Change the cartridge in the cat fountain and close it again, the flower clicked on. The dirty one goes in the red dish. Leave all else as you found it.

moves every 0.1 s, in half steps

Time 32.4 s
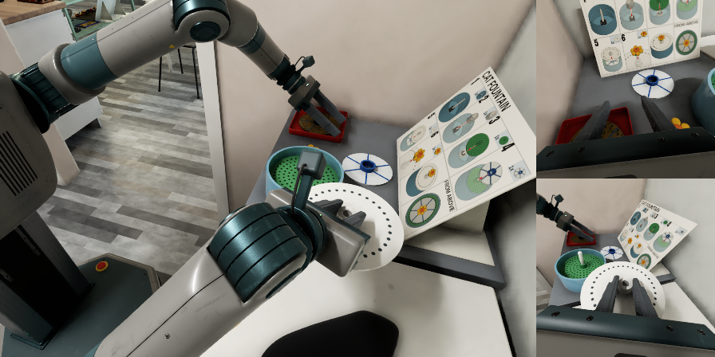C542 R536593335555552565577500436031e432603262 L558622444575557467460500408072e465534409

L553492352500548497500
L549492364500544497500
L542492384500538497500e519554471
L528494417498528499500e516552474
L515496450
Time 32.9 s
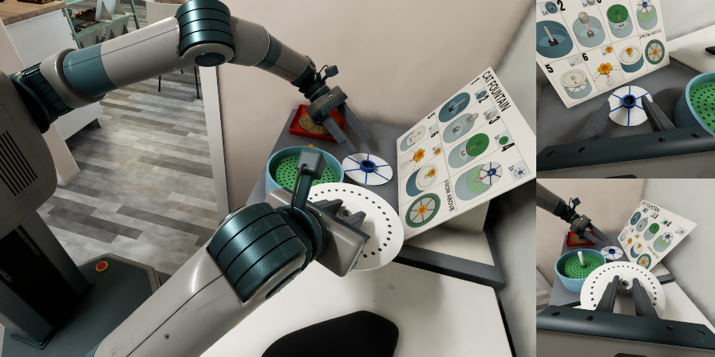C542 R536593335555552565577500436031e432603262 L567622420564557449437500422072e469544402

L505496475
hold
hold
hold
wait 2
L513520487
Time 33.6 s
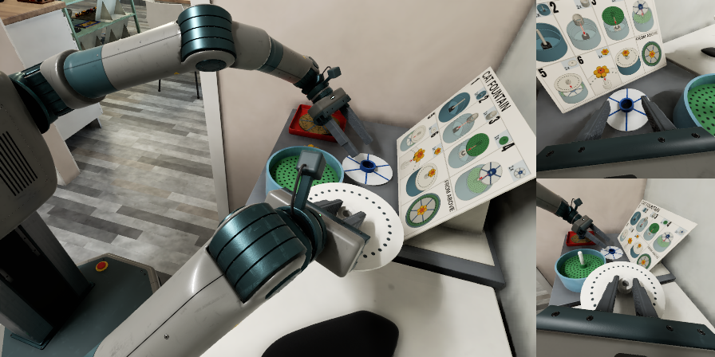C542 R536593335555552565577500436031e432603262 L568622419563557447436500423072e469546401

L529540475
L537558465
L537558465e519570490
L525540476e513556490
L512520486
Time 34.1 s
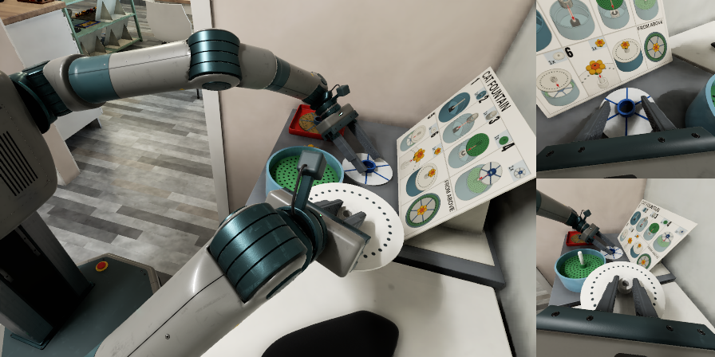C542 R536593335555552565577500436031e432603262 L574632413563557447436500423072e472555399

hold
hold
hold
hold
L497498500501500498460
L496496499501500498460
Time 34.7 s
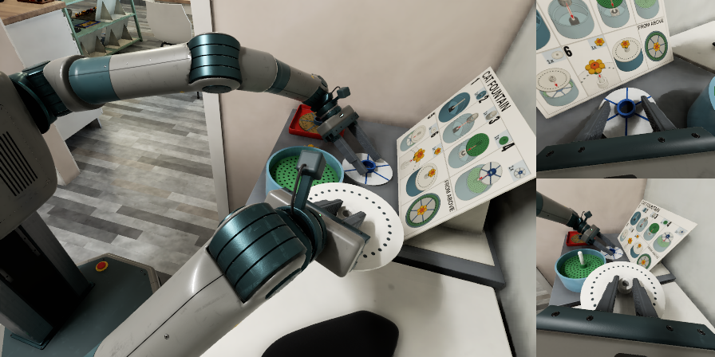C542 R536593335555552565577500436031e432603262 L575632413563556447436500423072e472557399

L496496499500500500460
L497496497500500500460
L498496499500500500490
L497496500500500500490
L497482500500500500490
L494458501
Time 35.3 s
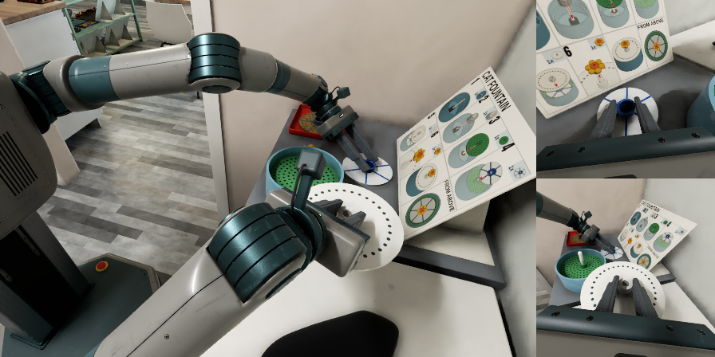C542 R536593335555552565577500436031e432603262 L574632413563557447436500423041e472557399

L487426497
L474400494
L461384491
L449376489
L435380487e453412466
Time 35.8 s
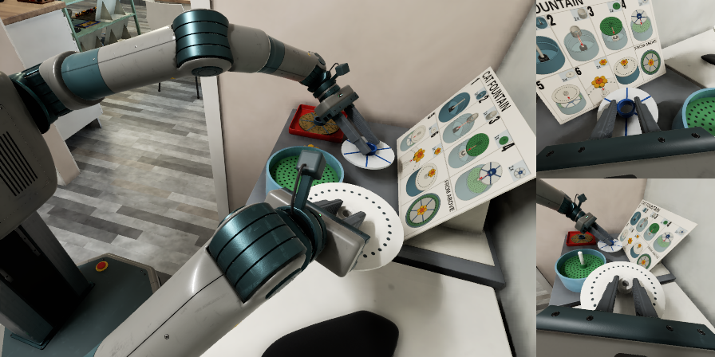C542 R536593335555552565577500436031e432603262 L570614412564556447436500423041e467545394

L419390485e448412459
L400410482e443418453
L385432479e441428446
L385458479e444442448
L396476481
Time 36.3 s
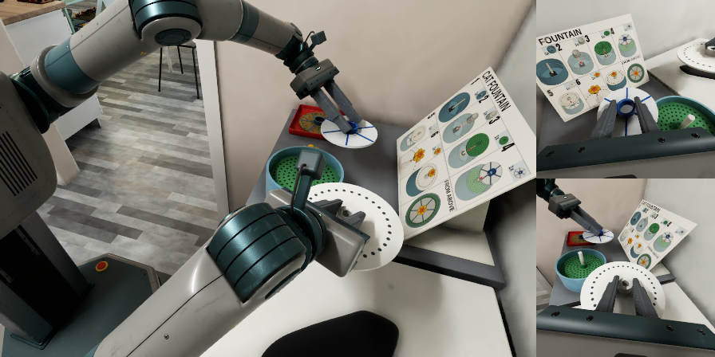C542 R536593335555552565577500436031e432603262 L551597409564556448437501423041e456528385

L421490486
hold
hold
hold
hold
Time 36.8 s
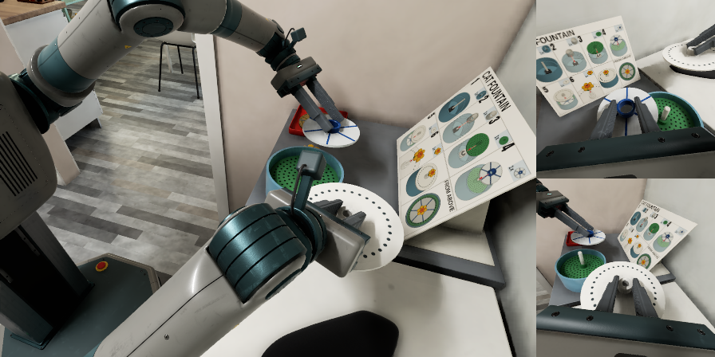C542 R536593335555552565577500436031e432603262 L542597407563557447436500423041e451524381

hold
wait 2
Le501496506
Le496482517
Le491470529
L491496495e486464530
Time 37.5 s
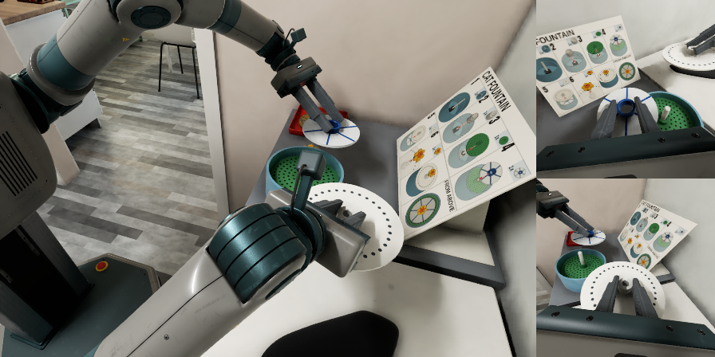C542 R536593334555552565577500436031e432603262 L542597407563557447436500423041e451521383

L473496473e474468499
L451496443e460474461
L427494413e442480423
L414500400e432482412
L422520412e446480440
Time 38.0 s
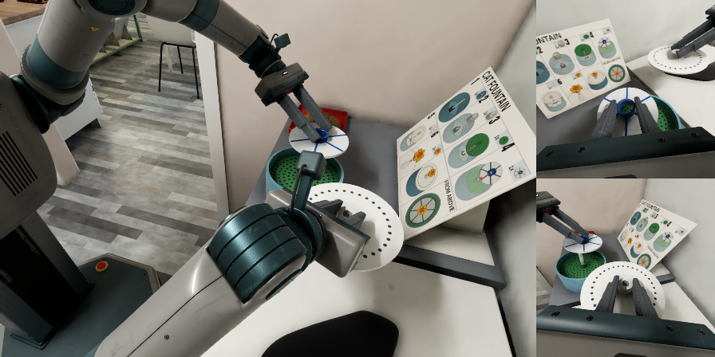C542 R536593334555552565577500436031e432603262 L531596394564556448436501423041e442515376

L442546436e473494467
L467576465e512518489
L484592484e538552485
L494586495
L496570499
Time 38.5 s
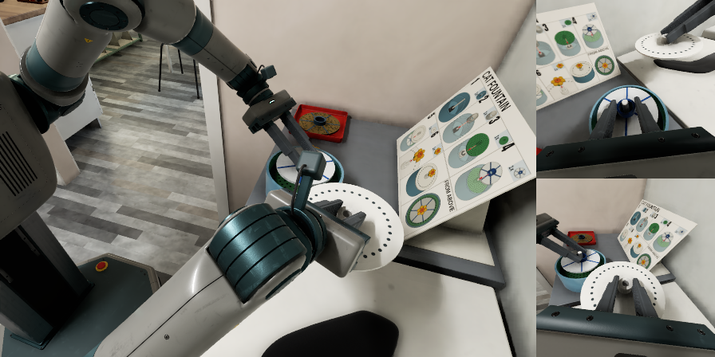C542 R536593334555552565577500436031e432603262 L526611388563557447436500423041e442519371

L497554500
L496542502
L497528500
hold
hold
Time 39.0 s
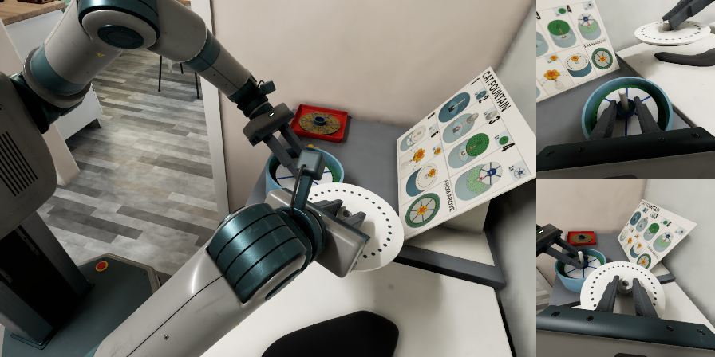C542 R536593334555552565577500436031e432603262 L526618388563557447436500423041e446525370

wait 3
L499498502
hold
hold
L497498500500500500531
L497498500
hold
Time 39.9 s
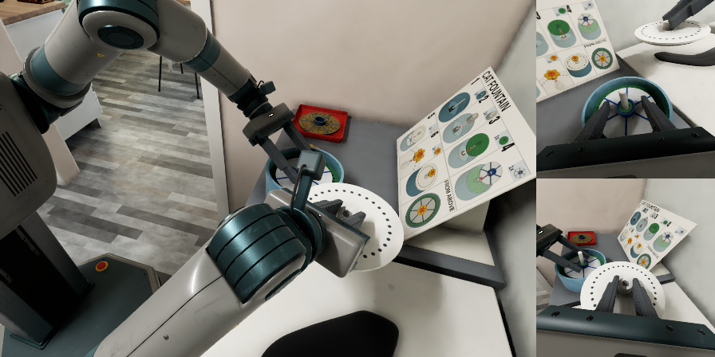C542 R536593334555552565577500436031e432603262 L526618388563557447436500423072e446525370

hold
R495498506 L495492503
R492498532501496498500 L484474513
R486500561501492498500e511498527 L471454528e484466516
R479500597500486500500 L468440557e488456537
R474500619500484500500 L475442586502498501500e500456560
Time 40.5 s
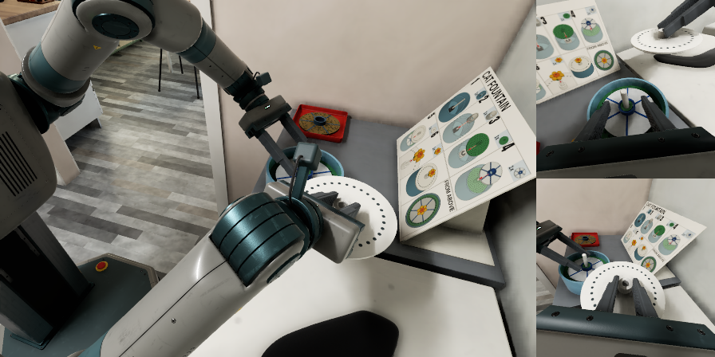C542 R534593342553552567579500439031e433603265 L523613391563557447436500423072e444521372

R472502633500482500500 L494460610e522474580
R473504639500482500500 L514480624e540492596
R473504639500482500500 L526502631503500503500e555510603
R473504639500482500500 L529520631503498503500e561524605
R471502638501482498500 L528542622503498503500e565540601
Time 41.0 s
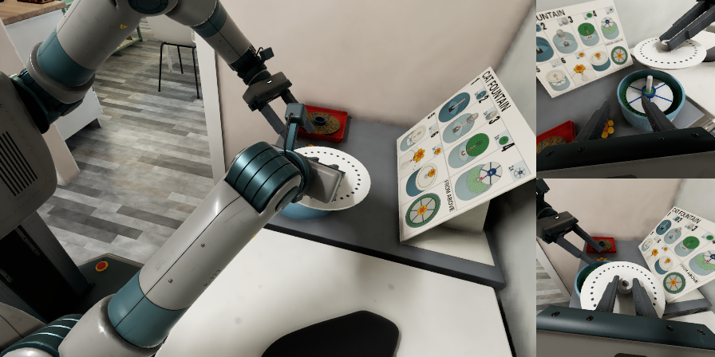C542 R529595369544552573586500449031e438602280 L525610415563558449436500423072e451518390

R472502630501482498500 L524558609503498503500e564552592
R475500614501484498500 L519564586503498503500
R480500590500488500500 L511560561
R485498555 L506540534
hold
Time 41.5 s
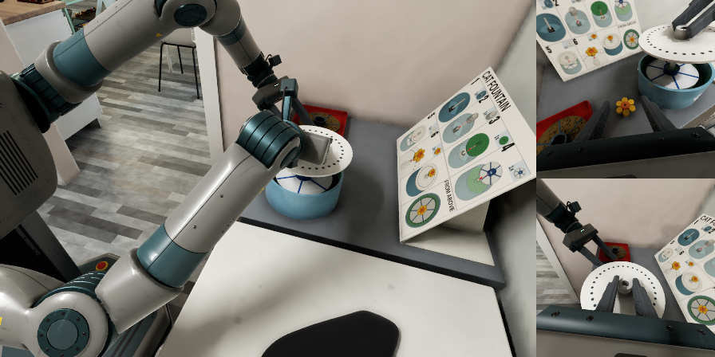C542 R525596390536552577591500458031e440601293 L529621432562560450437500422072e461527404

L497504503
hold
hold
hold
hold
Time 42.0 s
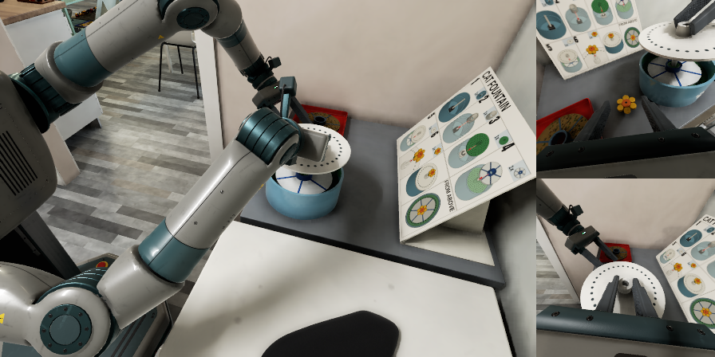C542 R525596391536552577591500458031e441601294 L529622432562560450437500422072e461528405

hold
hold
hold
hold
R497496497 L498496496
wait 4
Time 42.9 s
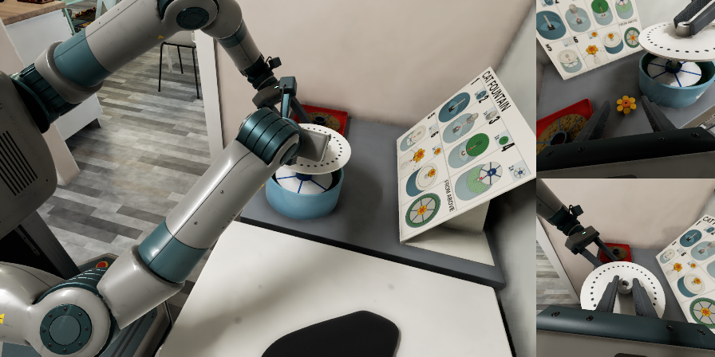C542 R525595391536552577591500458031e441601294 L529622432562560450437500422072e461528404

R496514499 L505506494
R496528499 L512518489
R496542499 L518530481
R497544497 L522536480
R497552497 L522538480
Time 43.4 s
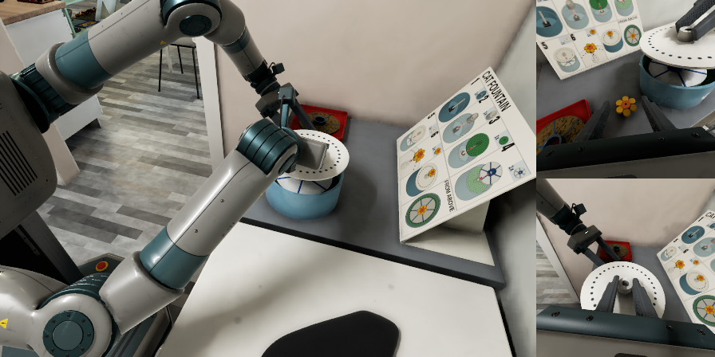C542 R525601391536552577591500458031e440605294 L532626430562560450437500422072e463531403

R496556499 L520534483
R496554499 L516530484
R496546499 L513526487
hold
R496512499 L502508494
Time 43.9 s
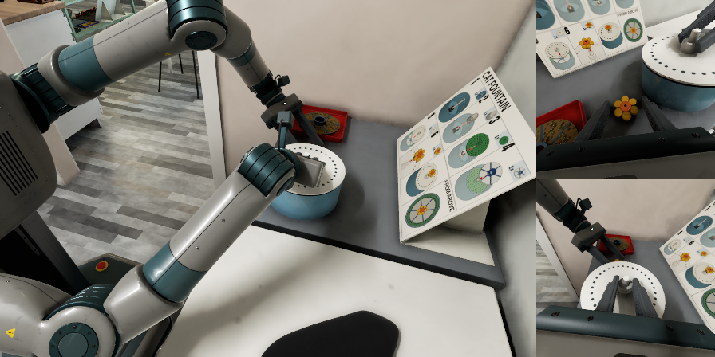C542 R525611391536552577591500458031e438612293 L535633427562560450437500422072e465536402

hold
hold
hold
R498498499500498500523 L498498499500500500460
L498498499500500500460
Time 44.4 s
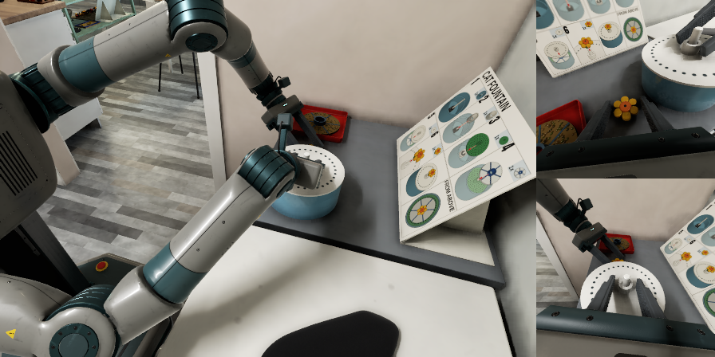C542 R525612391536552578591500458054e438612293 L536633427562560450437500422053e466537402

L497498500500500500460
L497496500500500500490e501500506
R492486488 L497480497500500500490e493488502
R485466472 L495452496500500500490e483470496
R472446446 L496416489500502500500e470450486
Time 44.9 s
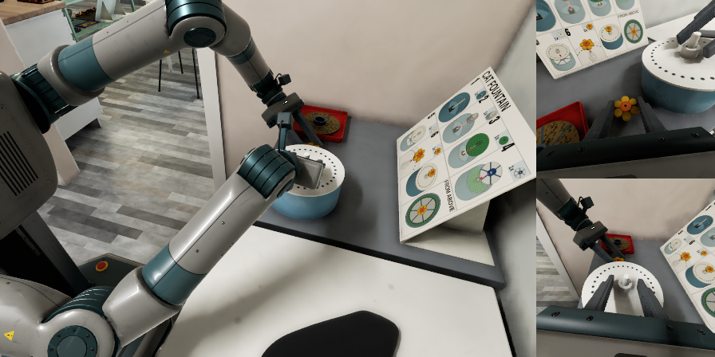C542 R524609389535552578591500458054e438612292 L536630427562560450437500422051e465535402

R459434419e492486425 L491384480500504500500e458432475
R450434398e485490409 L488366461500508500500e447424466
R444438386e478494401 L482362443500510500500e439424454
R448448391e477496408 L478376420500512500500e436434439
R454458405 L472400396500512500500e436448423
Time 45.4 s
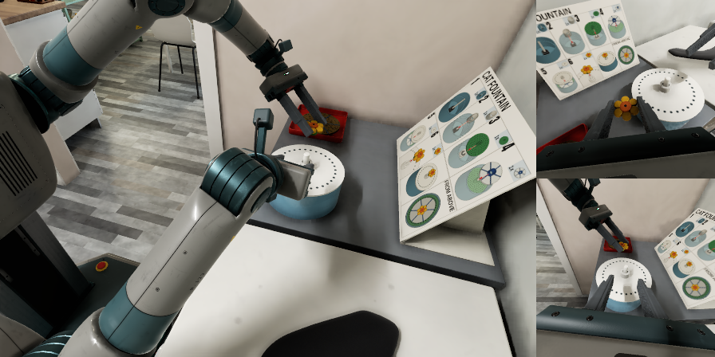C542 R515598370536552577591500458054e435610275 L533605417559560447433500426051e454520395

R464470431 L467430374500512500500e438464409
R476482460 L464460358500512500500e441480402
L466480362500510500500
L469492378499510502500
L476496413
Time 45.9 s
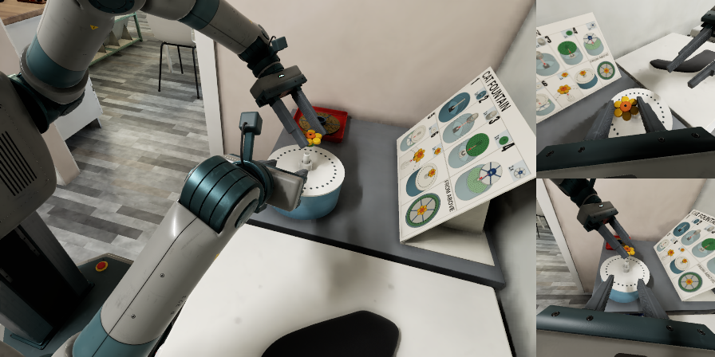C542 R512595363536552578591500458054e433609268 L528599392556561443428500430051e442515376

L484498448
hold
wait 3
R498498499
hold
hold
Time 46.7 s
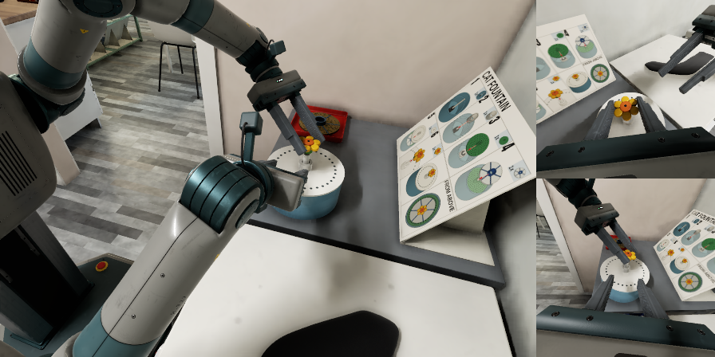C542 R512595363535552578591500459054e433609268 L526599387554560442427499431051e439515372

hold
hold
R499498502 L497498503
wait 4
L498504499
L500510497
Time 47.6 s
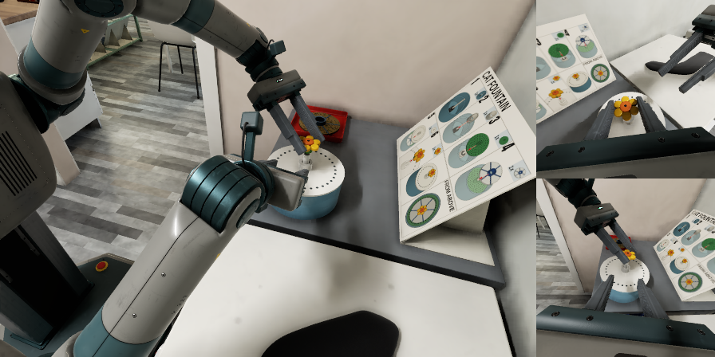C542 R512595363535552578591500458054e433609268 L526599387554560442427499431051e439515372

L500520497
L498528499
L497534497e519518503
L497536497
L500534497
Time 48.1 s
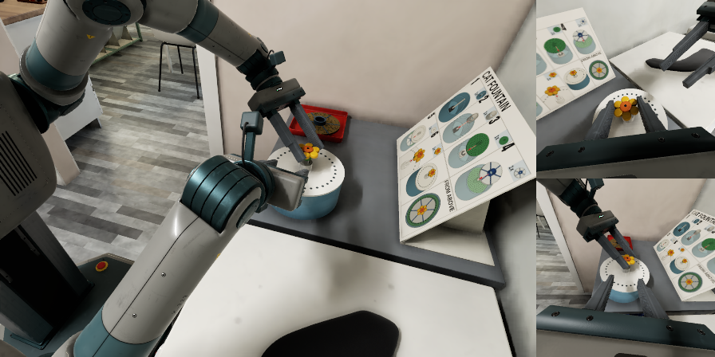C542 R512595363535552578591500458054e433609268 L527604387555560442427500431051e442518372

L500530497
L500530497
L500526497
L498512499
L498498499
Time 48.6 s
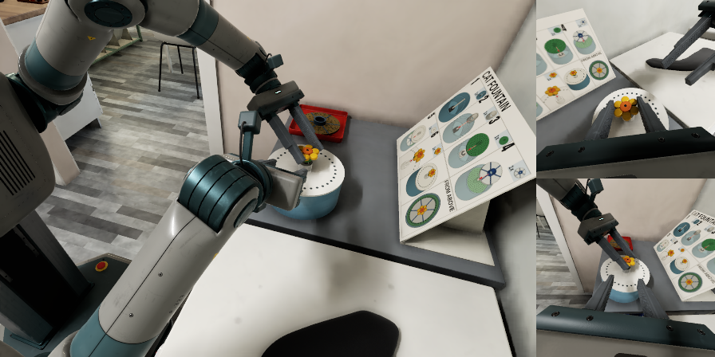C542 R511595363536552578591500459054e433609269 L527605387556559442427501431051e443519372

L497496500
L496494499
hold
hold
hold
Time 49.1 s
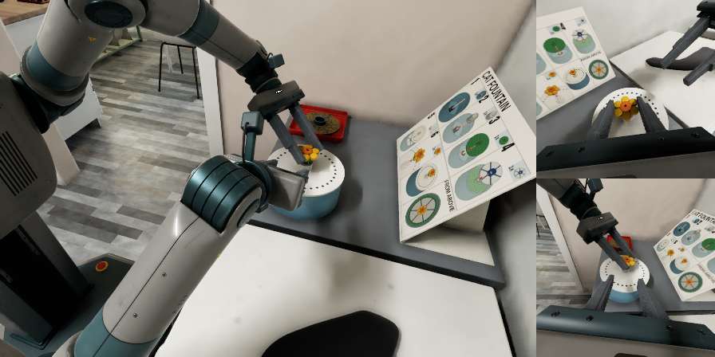C542 R512595363535552578591500458054e433609268 L527605387555560442427501431051e442518372

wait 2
R496498499501500498536 L497494497499500502539
hold
L497496500
hold
R495496496 L491488511
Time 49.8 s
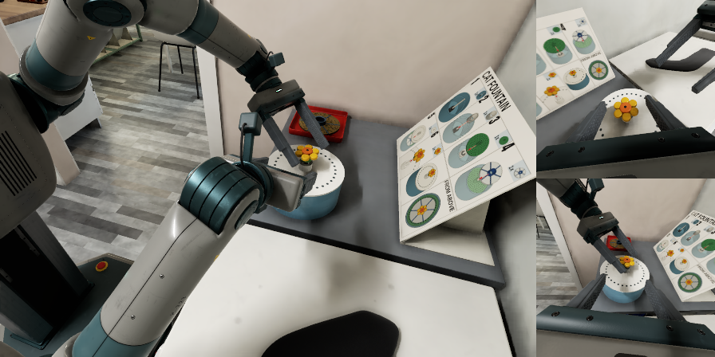C542 R512595363536551578591500458090e433609268 L526604387555560442427500431090e442518372

R492492488 L476464522e486476514
R485484474 L457438542e472456524
R480478465 L439418561e463442535
R480478462 L431416570e461442538
R483482467 L435426566e466448537
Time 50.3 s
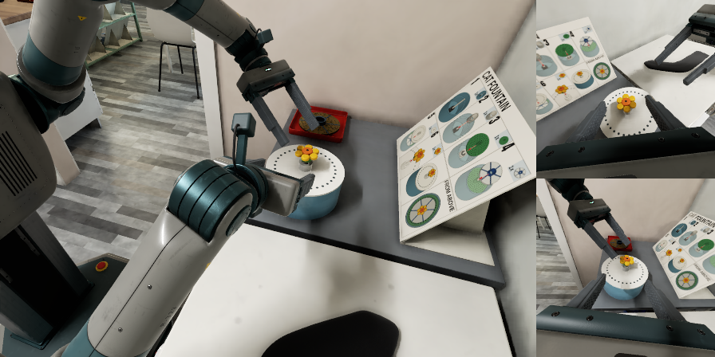C542 R510592358536551578591500458090e432609265 L519594395555560442427500431090e436510376

R488488477 L452446551
R493492486 L471468528
hold
L495494503
hold
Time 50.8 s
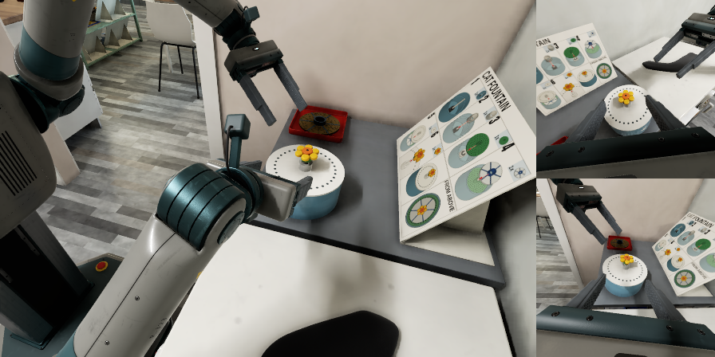C542 R508591355536551578591500458090e431609262 L513587401555560442427500431090e433505380

hold
R496496499
hold
hold
hold
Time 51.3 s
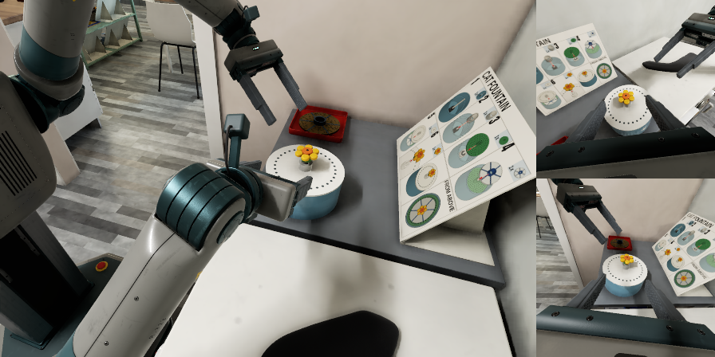C542 R508591355536551578591500458090e431608262 L513587402555560442427500431090e433504380

hold
hold
